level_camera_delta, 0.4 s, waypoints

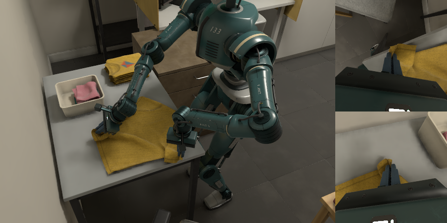R -299 937 894, -67 73 12, -16 -29 94, 4. L 54 950 776, 0 100 1, -97 0 26, 3. Base. Camera 988, 0 68 73, 100 0 0

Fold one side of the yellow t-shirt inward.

R503515495501501502498 L500500500500500500499 B500500500
